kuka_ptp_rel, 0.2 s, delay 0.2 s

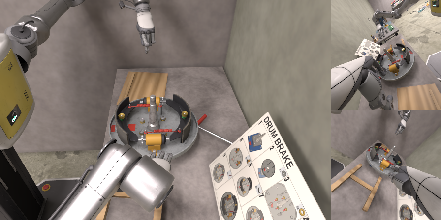R joints 40 63 -14 111 102 -89 -32, 573 -303 207, 0 0 -100, 17 99 0, 39, tips 31 105 101, 29 155 105, 5 165 110, -19 156 105. L joints 67 92 -51 108 129 -70 -43, 551 366 292, 0 0 -100, -26 97 0, 39, tips 13 -13 127, 17 -89 129, 7 -47 80, -11 -44 71. Torso joints 667. Base. Camera 584 -663 804, 5 76 -65, 100 -6 0

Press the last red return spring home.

END
